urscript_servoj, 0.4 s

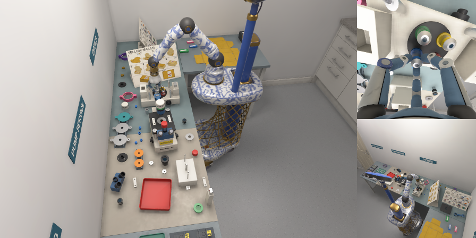R joints -1 33 0 110 0 37 -163, 499 9 927, 0 0 -100, -96 26 0, 22, tips 0 -18 147, 16 9 147, -17 10 147. Torso joints 593. Base. Camera 507 1347 2093, -9 -66 -75, -99 13 0
servoj([-0.0156, 0.5820, 0.0066, 1.9125, -0.0043, 0.6494, -2.8505])
rq_move(216)
set_thumb([0.000, -0.018, 0.147])
set_index([0.016, 0.009, 0.147])
set_middle([-0.017, 0.010, 0.147])
set_torso([0.593])
set_base([0.000, 0.000, 0.0000])

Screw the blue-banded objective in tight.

servoj([-0.1222, 0.5844, -0.1275, 1.9168, 0.1225, 0.6475, -2.1734])
rq_move(247)
set_thumb([0.000, -0.001, 0.137])
set_index([-0.007, -0.003, 0.132])
set_middle([0.007, -0.004, 0.132])
